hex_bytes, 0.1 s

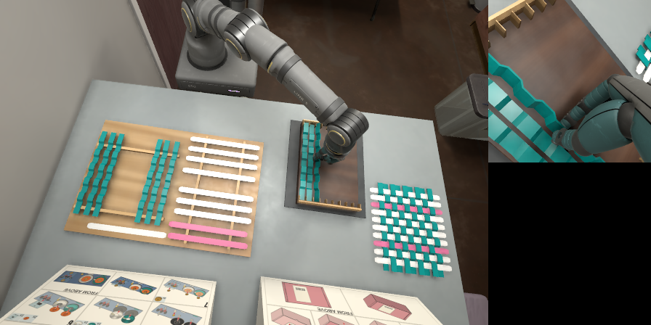R 251 645 242, -44 90 6, 89 44 -11, 0, tips 13 34 104, 14 46 105, 6 37 60. Base. Camera 690, 4 94 33, 100 -5 0

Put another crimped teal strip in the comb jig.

8047F7804800800800FFF800800800800800800800800800800800800
